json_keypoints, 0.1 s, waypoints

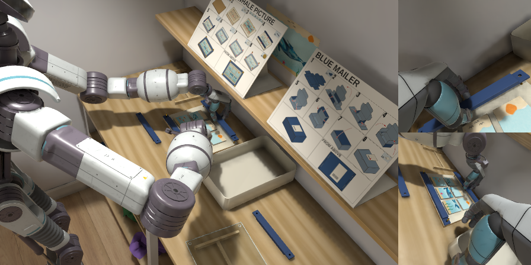R 621 -193 134, -1 0 -100, 81 58 -1, 77, tips 22 9 153, 34 107 155, 9 106 155. L 867 32 62, 1 -1 -100, -100 2 -1, 21, tips 21 -36 153, 33 -77 155, 9 -78 154. Base. Camera -12 -1177 1342, 39 62 -68, 87 -50 5
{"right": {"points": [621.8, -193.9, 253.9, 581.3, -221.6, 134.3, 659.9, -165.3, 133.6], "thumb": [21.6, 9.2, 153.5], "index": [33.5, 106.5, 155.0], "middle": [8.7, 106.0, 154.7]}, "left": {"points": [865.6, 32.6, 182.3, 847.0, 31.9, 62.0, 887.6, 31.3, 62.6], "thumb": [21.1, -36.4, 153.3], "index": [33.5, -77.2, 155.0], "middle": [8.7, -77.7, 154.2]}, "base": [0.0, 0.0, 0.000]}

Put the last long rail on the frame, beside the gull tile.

{"right": {"points": [621.9, -193.7, 253.6, 580.7, -221.7, 134.0, 660.0, -165.1, 133.2], "thumb": [21.7, 8.9, 153.5], "index": [33.5, 106.6, 154.8], "middle": [8.8, 105.8, 154.7]}, "left": {"points": [863.2, 34.0, 177.7, 852.6, 32.9, 57.4, 878.7, 32.4, 58.0], "thumb": [23.2, -54.3, 148.4], "index": [32.0, -67.1, 152.0], "middle": [8.2, -70.6, 151.4]}, "base": [-0.2, 0.3, 0.001]}
